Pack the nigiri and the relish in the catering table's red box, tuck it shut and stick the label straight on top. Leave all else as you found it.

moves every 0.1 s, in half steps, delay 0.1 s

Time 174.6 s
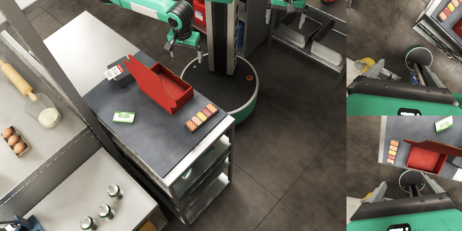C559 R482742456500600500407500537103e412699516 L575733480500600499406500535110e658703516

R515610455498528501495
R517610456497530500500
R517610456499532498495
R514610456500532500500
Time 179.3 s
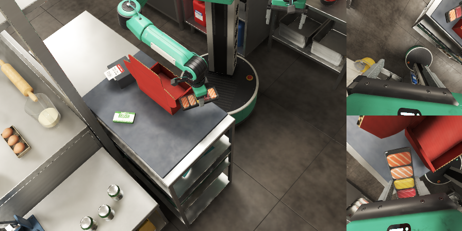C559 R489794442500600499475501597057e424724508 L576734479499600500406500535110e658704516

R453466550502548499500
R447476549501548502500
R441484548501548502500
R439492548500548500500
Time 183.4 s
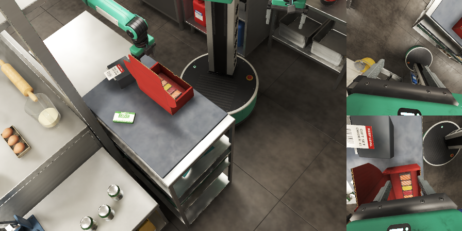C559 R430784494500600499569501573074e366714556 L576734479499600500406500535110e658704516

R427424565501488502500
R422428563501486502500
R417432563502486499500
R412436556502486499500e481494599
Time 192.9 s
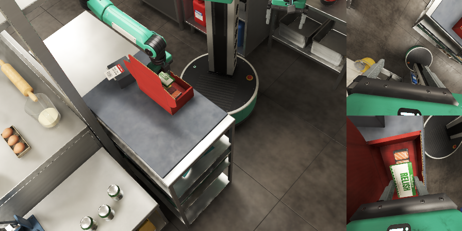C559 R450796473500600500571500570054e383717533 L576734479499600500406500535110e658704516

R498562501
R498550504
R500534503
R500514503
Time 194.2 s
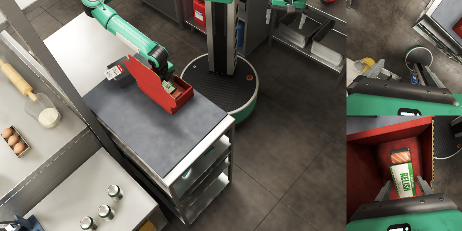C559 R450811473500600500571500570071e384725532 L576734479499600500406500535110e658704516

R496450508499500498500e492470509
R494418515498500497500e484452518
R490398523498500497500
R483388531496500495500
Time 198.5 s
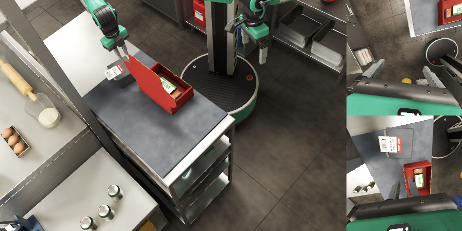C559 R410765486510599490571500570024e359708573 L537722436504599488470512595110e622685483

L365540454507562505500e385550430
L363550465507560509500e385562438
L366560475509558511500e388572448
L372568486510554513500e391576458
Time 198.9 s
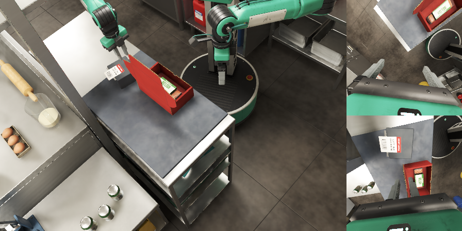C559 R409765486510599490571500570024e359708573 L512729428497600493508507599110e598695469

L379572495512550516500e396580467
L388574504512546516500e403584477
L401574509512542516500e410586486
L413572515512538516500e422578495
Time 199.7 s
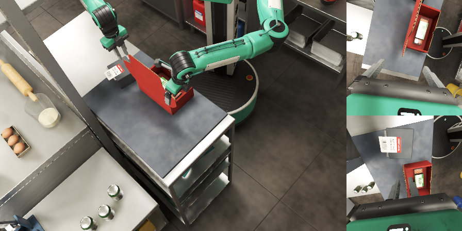C559 R409765486510599490571500570024e359708573 L467760429479596520566499575110e562726461

L475530514506512508500
L486516508
L497504505500502503500
L502500503
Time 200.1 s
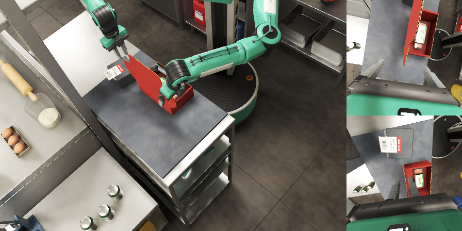C559 R409765486510599490571500570024e359708573 L462766431477594525571499570110e557732462

L504498502
hold
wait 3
L505496503
hold
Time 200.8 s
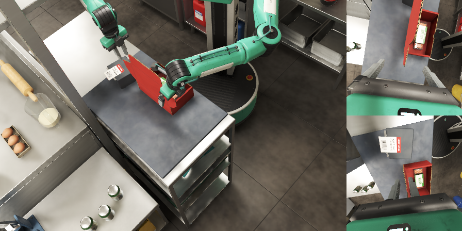C559 R409765486510599490571500570024e359708573 L462766431476594524571500570110e557733462

hold
L504498502
hold
L504498502500500500478
R504506502 L502502503
R506514501 L502506506500500500460
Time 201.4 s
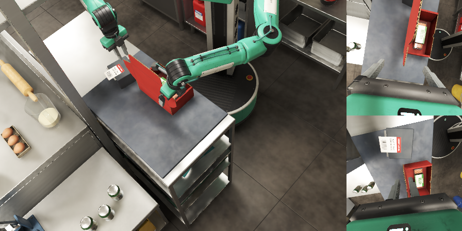C559 R409765486510599490571500570024e359708573 L462766432476594524571500570106e557733462

R506522498 L501508507
R508524497 L501506507500500500479
R506526498 L499508506
R506526498 L499508506500500500480
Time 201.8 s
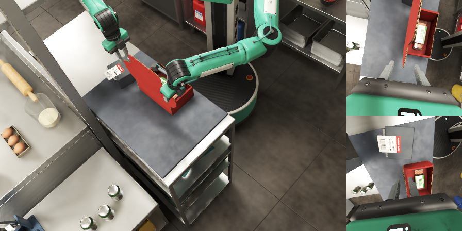C559 R410769485510599490571500570024e359710572 L462767433476594525571500570046e557734462

R504524499 L501512507
R504524499 L497518510
R506524501 L496530511
R507522499 L493538513
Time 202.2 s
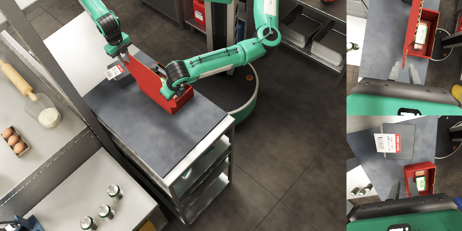C559 R410774485510599490571500570024e359712571 L462770434477594525571499570026e557735462

R504516499 L493540513
R504512499 L493530511498500501497
L498516507
R504500502498500501476 L502504503500500500476
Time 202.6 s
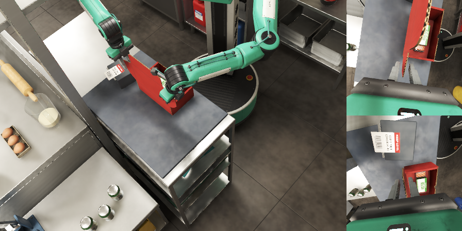C559 R411779484510599490571500570024e360714570 L459778436476594525571500570026e557740463

hold
R501498502500500500500
hold
R502498503500506500500 L504496502500494500500
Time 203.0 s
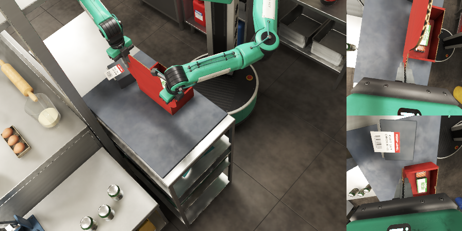C559 R411780484510599490571500570002e360714570 L459779436476594524571500570002e556740463

R507498505500522500500e502494496 L506496508500478500500
R512498509498538501500e503490495 L509498511498462501500
R516498508498548501500 L511498514498452501500
R519498508498554501500 L510498515500446500500
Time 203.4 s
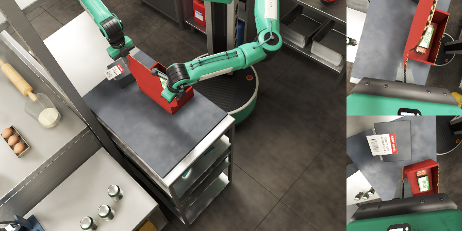C559 R412780485509599489578499562002e360713571 L460779437474594522563500577002e561741463

R518498506500558500500 L508498517500442500500
R519498505500558500500 L506498518500442500500
R518498504500556500500 L505498519500444500500
R520498502500556500500 L504498518500444500500
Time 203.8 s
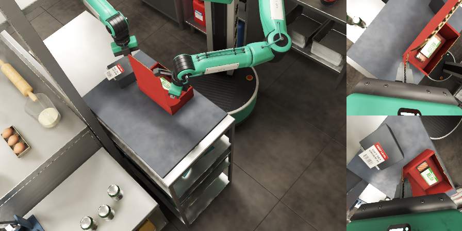C559 R415780486503599486598500522002e360712570 L461779440466594508523500597002e569744463

R520498502498558501500e512490473 L502498519500444500500e510498500
R521498501498558501500e513488472 L502500519498442501500
R521500501497556502500e515494468 L502500519497442502500
R523500500494556505500e515494468 L500500520495444504500
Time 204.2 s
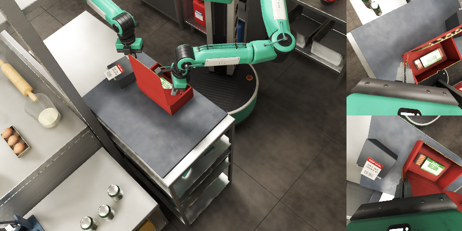C559 R419780487497599485598500481002e362710566 L461779444465593493482500598002e572744463

R523502500491556507500 L502502522493446508500
R522504503487554510500 L504504525490446513500
R527506505480550513500 L507508525486450518500
R527512509474544518500 L510514525481456525500
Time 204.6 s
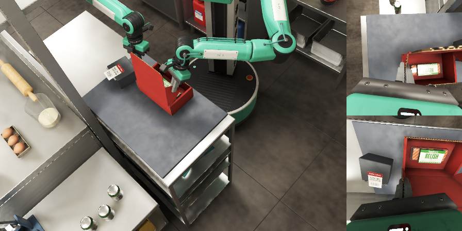C559 R423781486486597482582501443002e365709559 L461780448465590476445501583002e573747463

R527518515467534526500 L515520526475466533500
R528524519462522532500 L520526525468478537500
R527530522460512536500e543518431 L523532523464488538500
R524534521460506539500e551526422 L523536520460494539500
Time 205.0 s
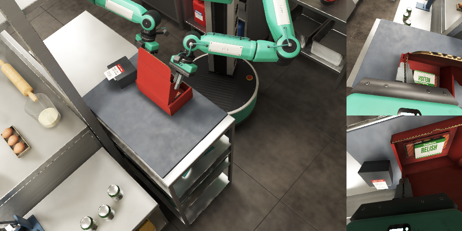C559 R428785489464587465566497425002e370711550 L464784453453575453426496567002e581757467

R520536520461502541500e564542417 L522538518458498538500
R518536519462502540500e567554420 L518540516460498536500
R512534516466500534500e564554432 L513536513463498531500
R510524513473500527500e555546447 L510528510470498523500
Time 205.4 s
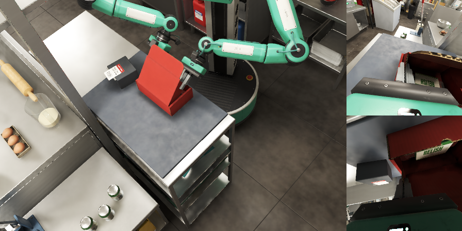C559 R433792492442560445566494425002e382718534 L468791457437542435426492567002e595773477

R506512508485500517500 L505516506483498511500
L501506502494498502500
hold
hold
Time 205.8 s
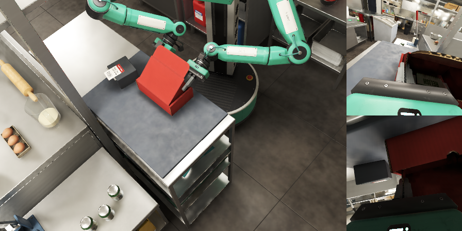C559 R434796494436545438567493426002e389724527 L469795459432526431427492568002e599781483

R500498503500502500520 L498502501499498498520
hold
hold
hold
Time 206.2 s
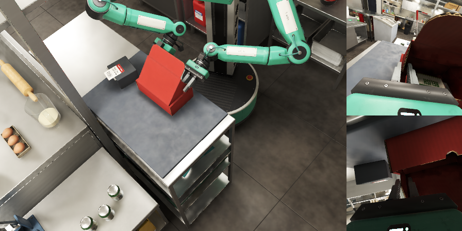C559 R434796494436546439566493425022e389725527 L469795459433526431427492568022e599781483

R504496505 L504498505
R518486519e516494488 L518492519
R532474534500500500503 L534484537499500498500
R539456546503498498500e548438467 L546474553499502496500
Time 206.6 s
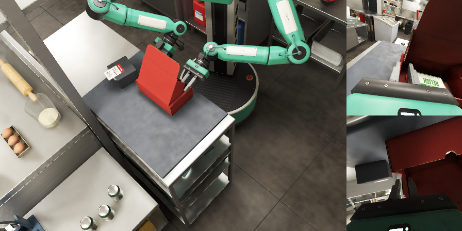C559 R435795495435546439566493425022e391724526 L470795460433526430427492568022e600781484

R523444548508498494510e534400481 L548464561496508488500
R478430537516500485500e462388545 L538446562490518475500
R434428523526500475510e387390622 L521436560486528463500
R408430509533500467500 L502430552485532458500
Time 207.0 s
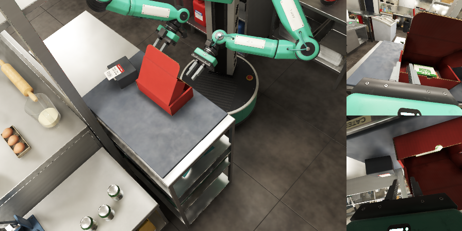C559 R439784504439552441567494426035e393708525 L480788472431530434431501572022e607776484

R405438496536498464510 L496432544485534455500e484402444
R415450473539496462500 L498434537484534454500e476394443
R429466449539496459509 L499438531483534455500e468392449
R454494425541496458500 L496440524484534457500e465390456
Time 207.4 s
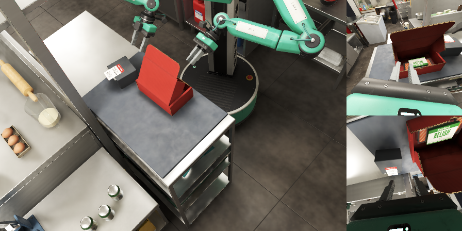C559 R420771502456579457566497425055e367692563 L481774482429545446455529584022e605756473

R480520409541496458510 L490440520485534455495
R503544404542496460500 L488440517485532455500
R521558407542496460510 L483442514485532455490
R535566412539496462500 L476444511485534455500
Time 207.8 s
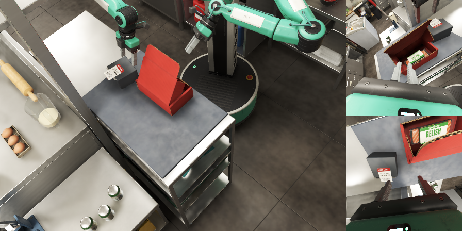C559 R414774484484597484567499426074e366696563 L479762486434561457489549586017e597734465

R541570420536496464506 L468448507485534455497
R546574426531496468500 L459454499484532457500
R545572437526496475500 L449464489484532457494
R536560459518498484500 L435478482485532455500
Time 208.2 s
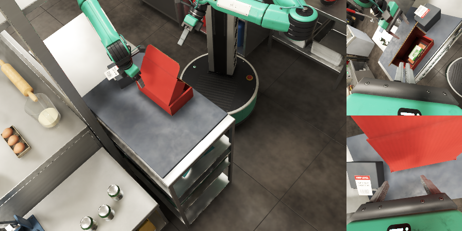C559 R421788465511599510569500428090e376709542 L472752487446576463527557578006e583713462

R524544479510498490500 L433492479486530460500e411448506
R513522495 L444506480489524470500
L465512484492514481500
L487508493495506491500
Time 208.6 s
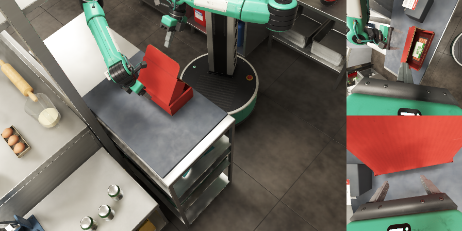C559 R425798458520596519570499429090e383718533 L459750482461585465557552563000e565702463

R504498502501500502500 L499502498
hold
hold
R505516503 L504514502498500504500
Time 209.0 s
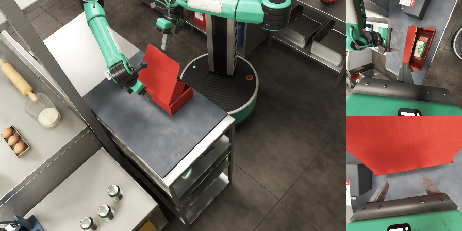C559 R426798459520596519570500429090e384718532 L457751481464586464561551560000e562701463

R508530507 L504528502495500507500
R512532509 L504530499495500507500
R512524509 L502522499
R510522510 L500518500497500502500
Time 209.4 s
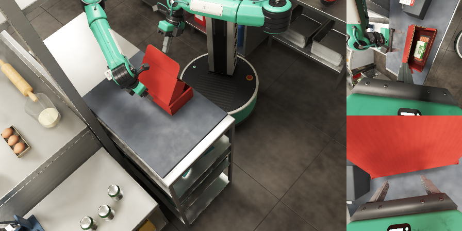C559 R427803459519596519570500429090e384721532 L457756481461584462560554559000e563705462

R509518511500498500500 L501516502495502504500
L504516505494502505500
R502502503 L508514507495500507500
L509516508497500505500
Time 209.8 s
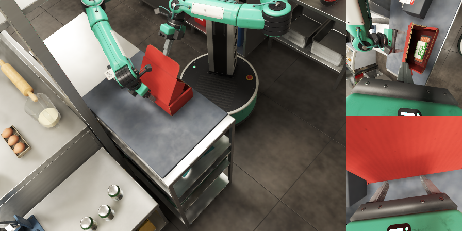C559 R428807461519596520571500429090e384723532 L457759480459582460559557557000e564707462

L509516508495500504500
L509518508495500504500
L509518508495498504500
R501498502 L508520507497498502500
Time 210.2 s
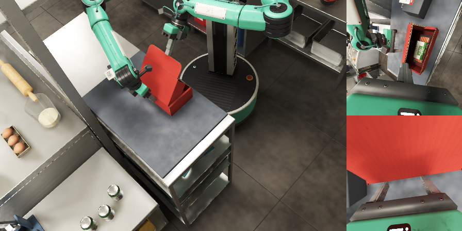C559 R428807461519596519571500429090e384723532 L459762483455579457556562555000e565709462

L508522507497500502500
L512530509495500504500
L513538510494500505500
L512544509492500506500
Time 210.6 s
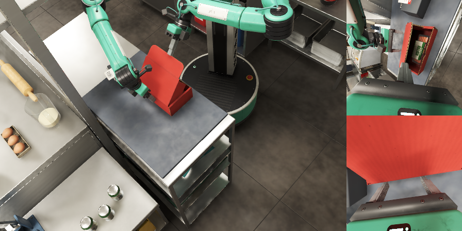C559 R428807461519596519570500429090e384723532 L462766485453576455554565553000e566712461

L507550505492500506500
L502552499494498505500e496538498
R507500505 L496554495494498505500
L494550492492498506500
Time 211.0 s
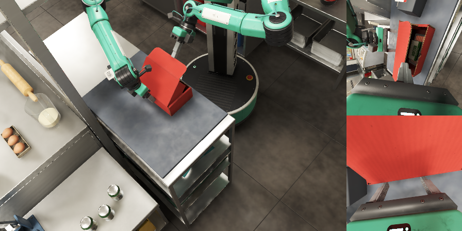C559 R428807460519596519570500429090e384723532 L464773487450572452551570550000e566719461

L494546492492500506500
L491540489492500506500
L491534489494500505500
L494520492
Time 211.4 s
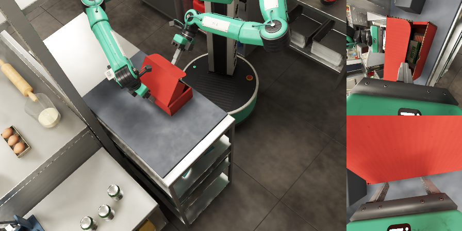C559 R428807460519596519570500429090e384723532 L462784486446567448548575547000e565727461

hold
hold
hold
L508480507503500498500e500476500
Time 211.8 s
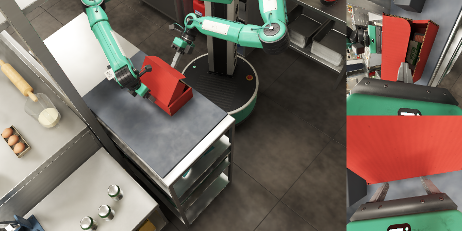C559 R428807461519596519570500429090e384723532 L461786485446565447547576546000e565729461

Re507500492 L514460515506500495500e506460498
L516442518508498491500
L516434518510498490500
L516430518510500490500
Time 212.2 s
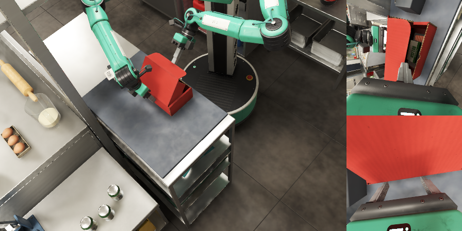C559 R428807460519596519570500429090e384722531 L463779486448569449549572549000e565722461

L515426513511500489519
L510422503521500478500
L499420488533500467527
L482436474542500460500
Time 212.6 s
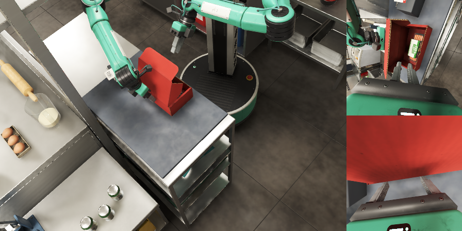C559 R429807461519596519571500429090e384722531 L466765488456579457556561555019e567710461

L469462461547500456515
L463492456548500455500
L463516456548500455516
L466540460545500454500
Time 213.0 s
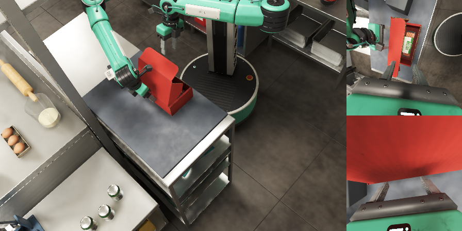C559 R429807461519596519571500429090e384722531 L460756480485598485570521568050e559704463

L470554462541500458500
L479552473531500468503
L490542485518498481500
L501524494507498492500e475514507
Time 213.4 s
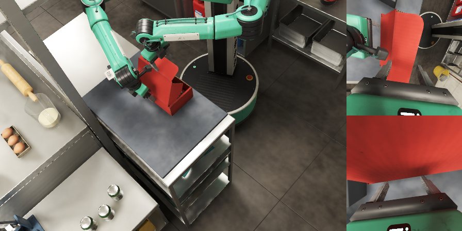C559 R428807461519596519571500429090e384722532 L454764473512598513570482569069e539713466

L504508499
L504502499
hold
L502500496
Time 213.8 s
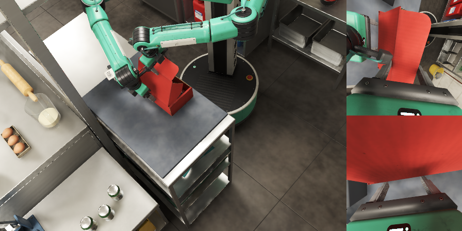C559 R428807461519596519571500429090e384722532 L453768472518597518569474568070e537714467

L490496485
L482494476
L486504483499500498500
L499520496
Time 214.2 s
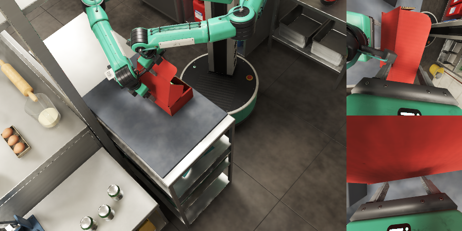C559 R428807461519596519571500429090e384722532 L450767469518597519569474568070e534714468

L516534510
L527546522500500500496
L530556525500500500500
L528562523500500500490
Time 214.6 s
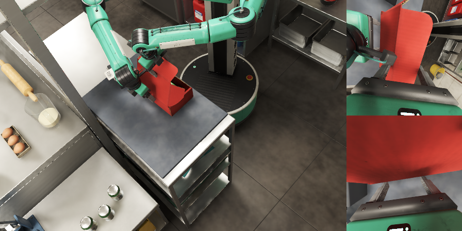C559 R428806461519596519570500429090e384722531 L452770471517597517569476568074e536715467

L524572521500500500500e521530491
L530584525500500500490
R502500499500500500500 L502500499500500500500
L502488499511500489490
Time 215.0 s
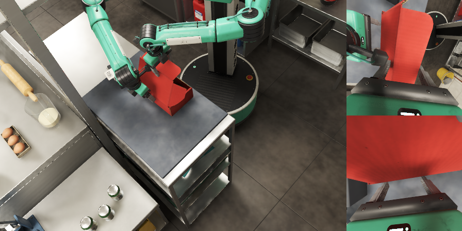C559 R428807461519596519570500429090e384722531 L453772472509599510571487570076e544715464

L500494500513500487490
L506508508508500491490
L505510506507500492490
L507508505505500493490
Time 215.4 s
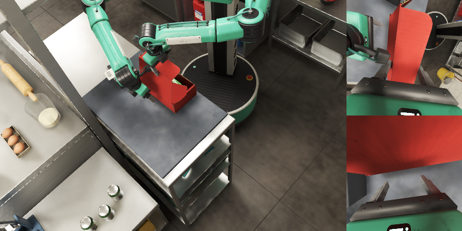C559 R428807460519596519570500429090e384722531 L453771471509599509571487569073e542714465

L505506503
L505504503
R501498502 L505502503
L505500503
